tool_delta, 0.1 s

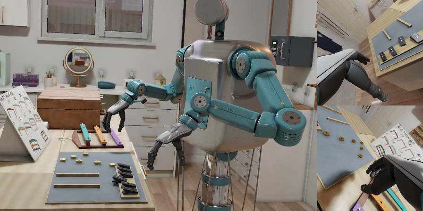R -181 427 1964, -3 100 -2, -88 -3 -48, 36, tips 15 21 125, 24 72 126, 6 72 126. L 49 404 1374, 0 100 0, 91 0 41, 96, tips 15 12 123, 21 -106 124, 4 -106 125. Base. Camera 530, 1 15 99, 100 -5 0

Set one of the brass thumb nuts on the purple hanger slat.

R552523501501501496499t500500500m500500500 L500500500500500500500 B500500500
